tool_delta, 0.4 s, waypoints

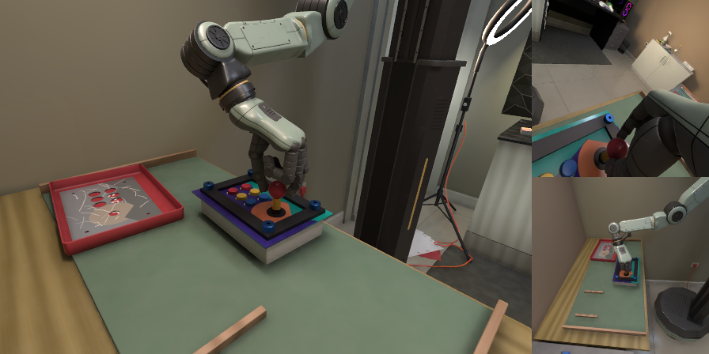R 28 243 501, 0 100 0, 94 0 -33, 18, tips 20 30 149, 20 83 150, 8 52 89, -13 49 79. Base. Camera 1166, 1 41 91, 100 -3 0

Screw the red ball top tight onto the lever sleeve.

R501501500500500534495t500504500i500495499m500500500r500500500 B500500500
